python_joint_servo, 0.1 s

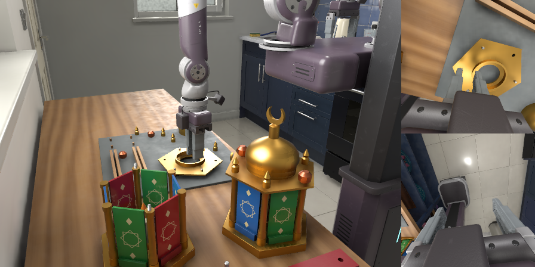R joints 13 3 17 126 0 34 -12, 330 -248 328, 0 0 -100, 0 -100 0, 94. L joints 72 14 79 88 12 -1 14, 130 402 78, 0 0 -100, 99 14 0, 23. Torso joints 858. Base. Camera -602 691 464, 85 -36 -39, -39 -92 0
right.servo_j([0.218, 0.050, 0.305, 2.193, -0.001, 0.594, -0.217])
right.gripper.move(0.094)
left.servo_j([1.251, 0.236, 1.384, 1.540, 0.207, -0.022, 0.251])
left.gripper.move(0.023)
torso.move(0.858)
base.move(0.000, 0.000, 0.000)

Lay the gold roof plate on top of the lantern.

right.servo_j([0.219, 0.051, 0.306, 2.192, 0.001, 0.594, -0.219])
left.servo_j([1.174, 0.181, 1.561, 1.388, 0.252, 0.009, 0.294])
